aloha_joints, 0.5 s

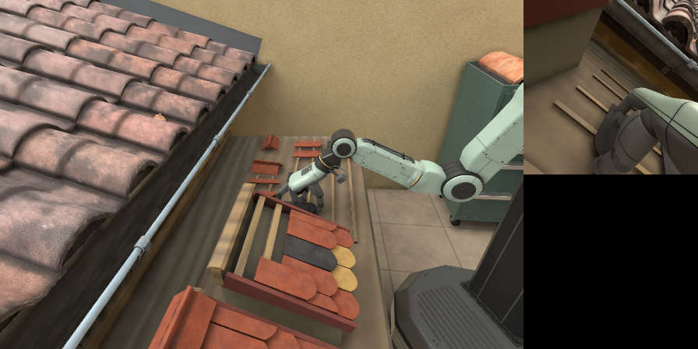R joints 23 19 97 3 -80 -4, 651 -215 831, -1 1 -100, 95 -32 -2, 74, tips 19 4 149, 27 50 76, 5 145 147, -13 45 71. Torso joints 604. Base. Camera 862 491 1468, -10 -83 -55, -98 18 -10
[0.407, 0.332, 1.694, 0.047, -1.397, -0.070, 0.65, 0.019, 0.004, 0.149, 0.027, 0.050, 0.076, 0.005, 0.145, 0.147, -0.013, 0.045, 0.071, 0.604, 0.000, 0.000, 0.000]

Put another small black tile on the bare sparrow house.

[0.407, 0.332, 1.694, 0.047, -1.398, -0.070, 0.49, 0.018, 0.015, 0.149, 0.027, 0.050, 0.077, 0.005, 0.140, 0.149, -0.013, 0.045, 0.071, 0.604, 0.000, 0.000, 0.000]
